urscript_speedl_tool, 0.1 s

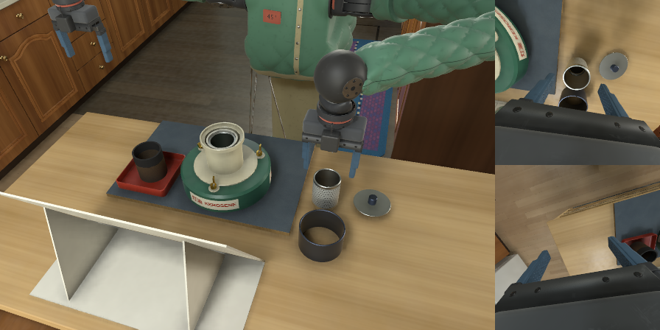R -438 439 917, 0 100 0, 94 0 -34, 110. L 136 548 572, 0 100 0, 94 0 -34, 83. Camera 663, -4 68 73, 100 6 0

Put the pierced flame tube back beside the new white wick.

speedl(in_tool([0.001, -0.001, 0.000, 0.00, 0.00, 0.00]), a=5) # right
rq_move(0) # right
speedl(in_tool([-0.001, -0.003, 0.036, 0.00, 0.00, 0.00]), a=5) # left
rq_move(62) # left
